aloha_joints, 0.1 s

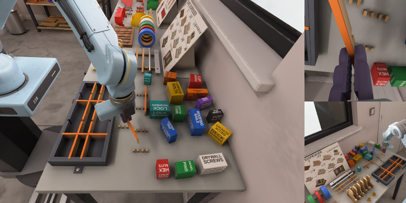R joints 4 44 -28 95 18 53 1, 579 -201 108, 7 3 -100, 89 45 8, 5. Torso joints 517. Base. Camera 630 -509 510, 5 69 -73, 100 -2 6
[0.068, 0.774, -0.492, 1.666, 0.322, 0.926, 0.021, 0.07, 0.517, 0.000, 0.000, 0.000]

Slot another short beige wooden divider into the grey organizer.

[0.195, 0.650, -0.323, 1.866, 0.323, 0.780, -0.345, 0.00, 0.517, 0.000, 0.000, 0.000]
